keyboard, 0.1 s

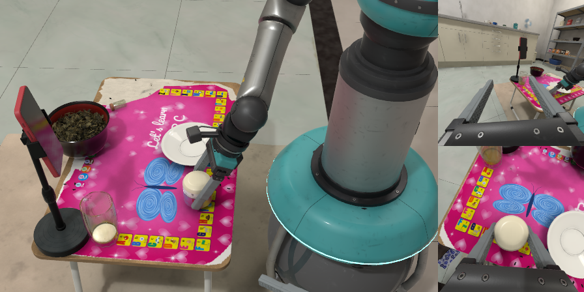R -52 784 678, -47 88 -8, -17 -1 99, 61. L 42 580 295, -86 7 50, 48 -19 85, 80. Camera 1125, 0 69 72, 100 0 0

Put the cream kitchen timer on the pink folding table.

R> f1 x11
